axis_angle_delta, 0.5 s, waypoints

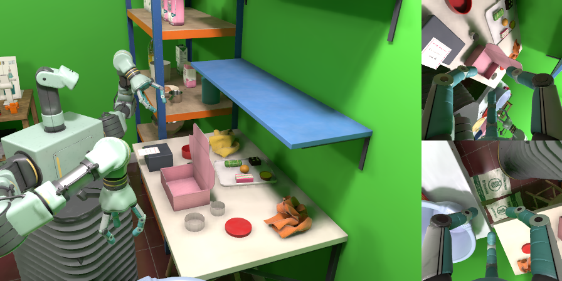R 427 -146 191, 0 0 -100, 0 100 0, 58, tips 0 -37 146, 32 18 147, -32 18 146. L 107 435 296, 70 -1 -71, 56 63 54, 60, tips 0 38 147, 33 -19 147, -32 -19 147. Base. Camera 1009 -695 846, -44 78 -44, 87 50 1

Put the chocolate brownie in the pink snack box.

right position: -0.1 0.0 0.0; rotation: 0.46 -0.88 0.12 0.1; thumb: 0.0 -0.1 0.0; index: 0.0 0.0 0.0; middle: 0.0 0.0 0.0
left position: 9.1 6.8 -7.5; rotation: -0.45 0.13 0.89 33.8; gripper: 6.7; thumb: 0.0 0.4 0.0; index: 0.2 -0.1 0.0; middle: -0.4 -0.2 0.0
base: 0.0 0.0 0.0
